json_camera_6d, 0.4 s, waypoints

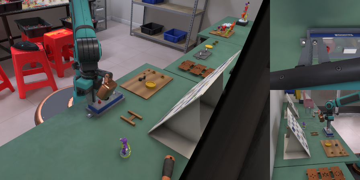R -180 45 825, -7 82 57, 42 -49 76, 12. Camera 570, 6 -82 -57
{"arm": {"position": [-0.180, 0.045, 0.825], "rotation": [-0.904, -0.289, 0.314, 0.422, -0.492, 0.762], "gripper": 0.012}}

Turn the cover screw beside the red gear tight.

{"arm": {"position": [-0.181, 0.045, 0.825], "rotation": [-0.848, 0.255, -0.465, -0.527, -0.509, 0.681], "gripper": 0.012}}
